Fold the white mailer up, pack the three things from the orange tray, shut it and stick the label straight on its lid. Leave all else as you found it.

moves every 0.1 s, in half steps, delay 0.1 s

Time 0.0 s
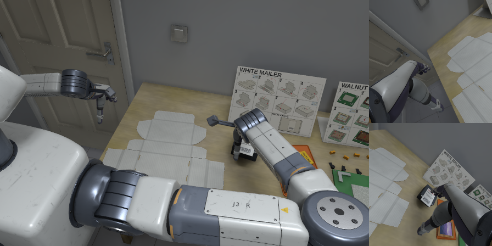C546 R545672394500600500524500597096t515488623i521606624m504606625r487607622l472604602e556602292 L430672431500600500476500403096t515512623i521394624m504394625r487393622l472396602e342638415

hold
R500504500 L500504500
R500516500e500516500 L500516500e500516500
R500532500e500532500 L500532500e500532500
R500548500e500546500 L500548500e500546500
R501556502e501552502 L501558502e499552498
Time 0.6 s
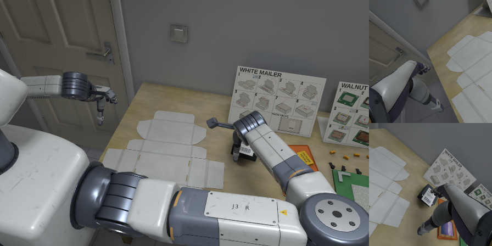C546 R545677393500600500524500597096t515488623i521606624m504606625r487607622l472604602e556607292 L430676431500600500476500403096t515512623i521394624m504394625r487393622l472396602e342643415

R500558500e501554502 L500558500e499554498
R500550500e500548500 L500548500e500548500
R499546498e500546500 L500544500e500548500
R500544500e500544500 L500544500e500546500
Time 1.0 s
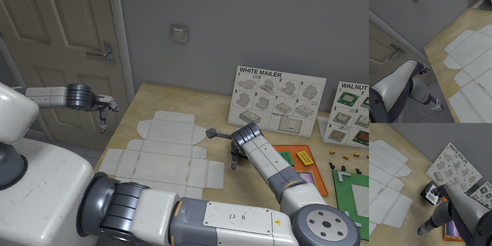C546 R545686394500600500524500597096t515488623i521606624m504606625r487607622l472604602e557615292 L430686431500600500476500403096t515512623i521394624m504394625r487393622l472396602e341651415

R500546500e500546500 L500546500e500546500
R500548500e500548500 L500548500e500546500
R500546500e500546500 L500546500e500546500
R500536500e499540498 L500536500e501540502
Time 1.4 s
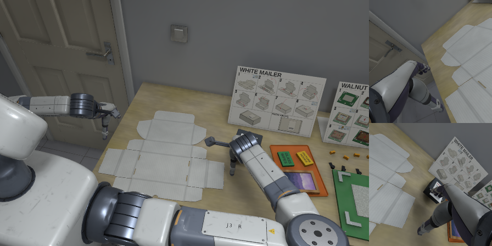C546 R545696394500600500524500597096t515488623i521606624m504606625r487607622l472604602e557624292 L430695431500600500476500403096t515512623i521394624m504394625r487393622l472396602e341660415

R500520500e498526497 L500520500e502526503
hold
hold
hold
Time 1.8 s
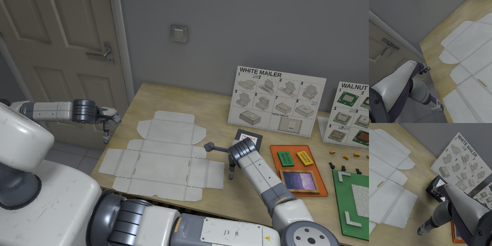C546 R545701394500600500524500597096t515488623i521606624m504606625r487607622l472604602e556630291 L430700431500600500476500403096t515512623i521394624m504394625r487393622l472396602e342666416

hold
hold
Lt501500500i500499500
Lt520488503i501493497m500496500r500499500
Lt550458495i502483492m500486497r499491497l499498499
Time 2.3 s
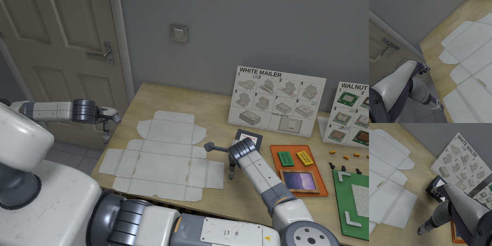C546 R545700394500600500524500597096t515488623i521606624m504606625r487607622l472604602e556630292 L430700431500600500476500403096t515512623i521394624m504394625r487393622l472396602e342666416

Lt559429477i504468479m500466488r498484494l495492495
Lt534411458i505470478m500466485r496471483l491486489
Lt495421455m500471482l490485486
Lt478451471r497485489l493490490
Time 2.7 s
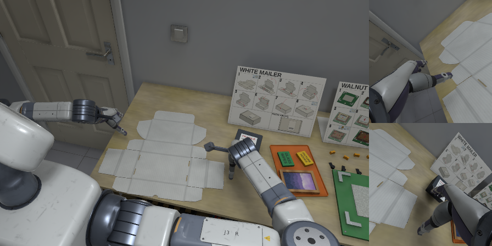C546 R545700394500600500524500597096t515488623i521606624m504606625r487607622l472604602e556630292 L430700431500600500476500403054t581431594i525364606m504358613r485370611l465386595e342666416

Lt482480490m501492493l496494493
Lt494499502i501501501m500509507r500501501l499498497
Lt494508511i502512510m500559523r502533517l501511509
Lt488515516i502521515m501602498r505583507l507551518
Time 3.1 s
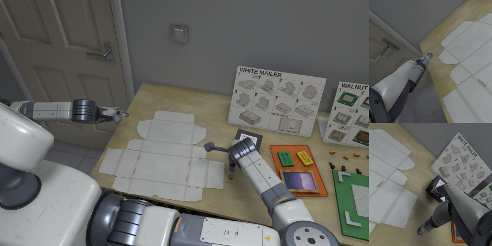C546 R545700394500600500524500597096t515488623i521606624m504606625r487607622l472604602e556630292 L430700431500600500476500403028t559399576i527361603m504350606r483361604l460378587e342666416

Lt479519515i502520513m501595454r507596465l515580492
Lt479515508i501516508m499552439r505565439l515568461
Li501507502m499512460l513532453
Lt493503500i500505501m501500487r500500479l505504471
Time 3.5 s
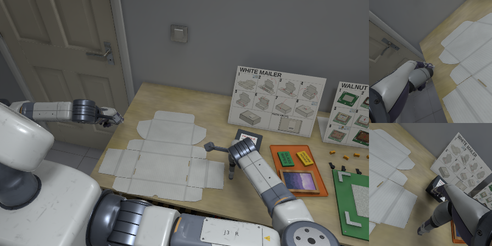C546 R545700394500600500524500597096t515488623i521606624m504606625r487607622l472604602e556630292 L430700431500600500476500403000t536419594i529390623m505460572r490464570l477462573e342666416

Lt499502501i500502500m500500496r500499494
Rt501500500i500501500 Lt499501501i500497498l500500496
Rt520512503i501507497m500504500r500501500 Lt500501500
Rt550542495i502517492m500514497r499509497l499502499
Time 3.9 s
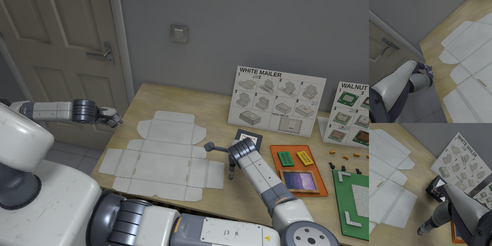C546 R545701394500600500524500597096t516488623i521606624m504606625r487607622l472604602e556630292 L430700431500600500476500403000t533422595i528396625m505460564r490463559l478462555e342666416

Rt559571477i504532479m500534488r498516493l495508495
Rt535589458i505530478m500534485r496530483l491514489
Rt495579455m501528482l490515486
Rt478549471r497520484l493510490
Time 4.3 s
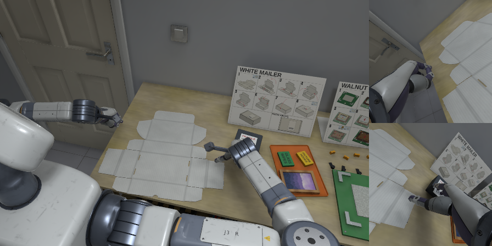C546 R545701394500600500524500597066t579554603i525632609m504637616r485625614l467611598e556630292 L430700431500600500476500403000t533422595i528395624m505460564r490463559l478463555e342666416

Rt482520490m500508493l496506493
Rt491503502i501499501m500492507r499502497l499502497
Rt494492511i502488510m500446523r501468519l501489508
Rt488485516i502479515m501400500r505415512l507449518
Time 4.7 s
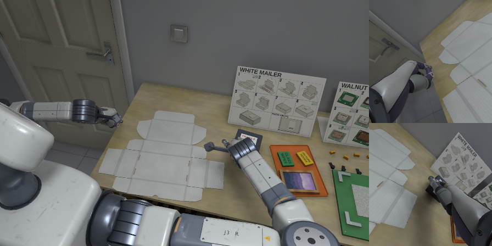C546 R545701394500600500524500597026t559601578i527638604m504645610r483642601l461621588e556630292 L430700431500600500476500403000t533422595i528395624m505460564r490463559l478463555e342666416

Rt479481514i502481513m501404452r507399470l515420492
Rt476487508i501484507m500444442r506431441l515432461
Rt481493502i500489504r503476450l513468453
Rt486493501i500496501l505496471
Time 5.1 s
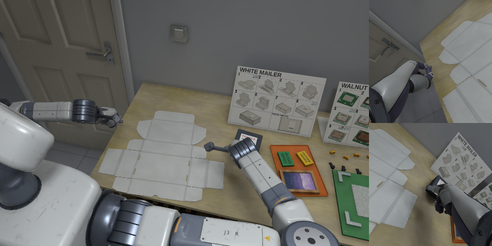C546 R545701393500600500524500597000t547585594i529614621m505540578r490538582l473541584e556630292 L430700431500600500476500403000t533422595i528395624m505460564r490463559l478463555e342666416

Rt491495500m500500494r500501494
R499502498500496500500t496492496m500501495r500501496l500500496 L503502501500504500500
R496510493503484501500t499492499 L518510505503516498500
R491518486506470501500t499496499r500500499l500500499 L534518512505530497500
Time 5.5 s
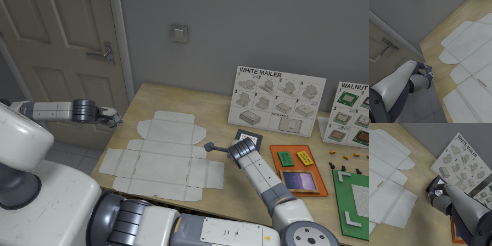C546 R545701393500600500522500598000t534581594i528610622m506540565r490538559l478538555e556628291 L430700431500600500475500403000t533422595i528395624m505460564r490463559l478463555e341666415

R488522481508460502500t499497500 L543522515506540494500
R485522481509458504500 L543522515506542494500
R487524483509460504500 L542524514507540493500
R489524483508460502500 L543524515507540493500
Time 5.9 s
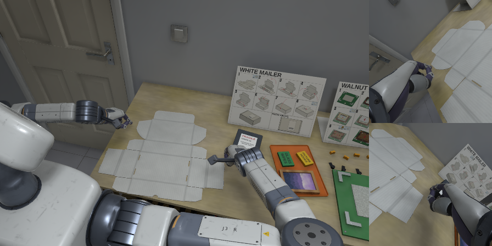C546 R542705390497600505496495600000t532578594i528610622m506540564r490538559l478538554e554622290 L438704434504600503451505413000t533422595i528395624m505460564r490463559l478463555e341669415

R491524482508460502500 L545524514507540493500
R488524481508458502500 L543522515506540494500
R487524483508458502500 L543522515506542494500e506500501
R485522484508458502500 L543522515507542493500e509496504
